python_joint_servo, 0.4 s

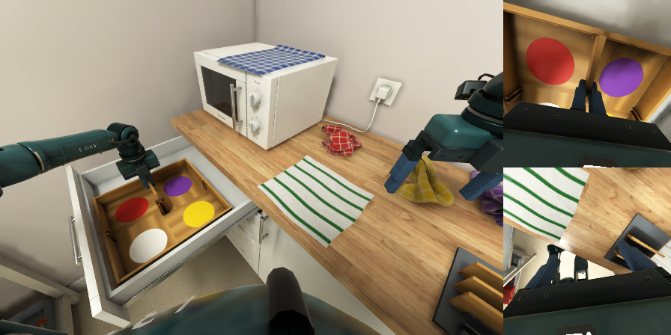R joints 111 63 -87 120 -71 104 -121, 361 -255 348, 0 -1 -100, 1 -100 1, 110. L joints 78 57 -95 68 -90 73 -120, 516 442 86, 0 0 -100, 75 -66 0, 7. Torso joints 408. Base. Head 8 42. Camera 112 12 583, 73 10 -67, 14 -99 0
right.servo_j([1.932, 1.100, -1.519, 2.101, -1.240, 1.807, -2.106])
right.gripper.move(0.110)
left.servo_j([1.354, 0.994, -1.662, 1.182, -1.578, 1.275, -2.095])
left.gripper.move(0.007)
torso.move(0.408)
base.move(0.000, 0.000, 0.000)
head.move(0.141, 0.735)

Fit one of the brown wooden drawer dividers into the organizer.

left.servo_j([1.333, 0.983, -1.664, 1.165, -1.579, 1.253, -2.101])
left.gripper.move(0.000)
head.move(0.144, 0.733)
